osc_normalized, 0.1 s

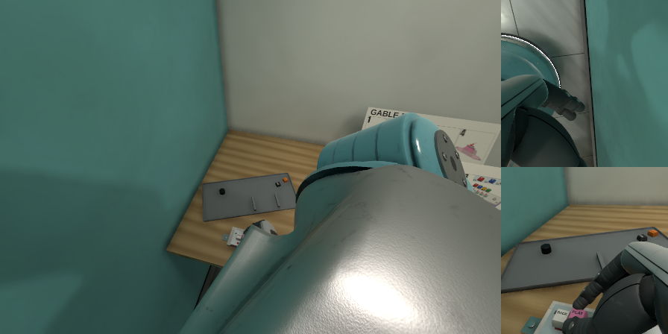R 242 -304 52, 68 19 -70, 27 -96 1, 4, tips 15 32 125, 16 59 126, 7 44 65. L 220 241 -21, 80 -56 -24, 21 -11 97, 96, tips 15 12 123, 21 -106 124, 4 -106 125. Base. Head -58 48. Camera 77 -67 695, 36 -57 -74, -85 -53 0

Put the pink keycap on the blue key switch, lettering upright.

[0.001, -0.003, -0.014, 0.000, 0.000, 0.000, 1.00, 0.000, 0.000, 0.000, 0.000, 0.000, 0.000, 0.000, 0.000, 0.000, 0.000, 0.000, 0.000, 0.000, 0.000, 0.000, -1.00, 0.000, 0.000, 0.000, 0.000, 0.000, 0.000, 0.000, 0.000, 0.000, 0.000, 0.000, 0.000, 0.000, 0.000]
